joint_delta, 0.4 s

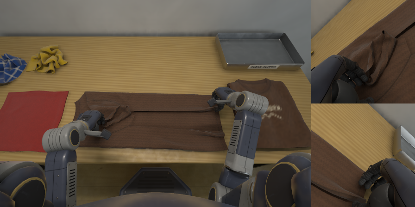R joints 25 1 -7 109 11 -74 -17, 442 -275 836, 0 0 -100, 100 0 0, 32, tips 15 23 124, 21 70 125, 4 70 125, -13 70 122, -28 72 109. L joints 0 -26 11 129 11 -66 -9, 329 232 842, 0 0 -100, -100 1 0, 32, tips 15 -23 124, 21 -71 126, 4 -70 126, -12 -70 122, -28 -73 109. Torso joints 605. Base. Head 0 60. Camera 98 0 1449, 50 0 -87, 0 -100 0

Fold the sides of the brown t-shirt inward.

R501501502517501482501499t500501500i500500500m499500500r500500500l500501500 L502497505519506483497499t500500500i500501500m500500500r500500500l500500500 B500500500 E500500
